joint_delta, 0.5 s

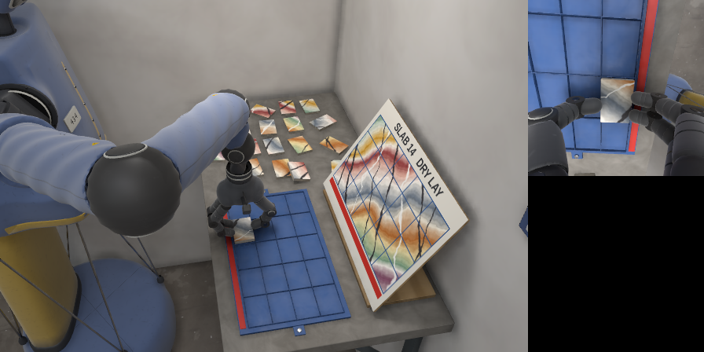R joints 124 49 -126 134 -69 10 -14, 557 -264 859, 0 0 -100, -100 -7 0, 41, tips 0 -32 159, 15 31 161, -15 31 161. Torso joints 555. Base. Camera 539 -1137 1810, 6 74 -66, 100 -10 -1

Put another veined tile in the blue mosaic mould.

R497500499500502495500485t500508497i500494498m500494498 B500500500
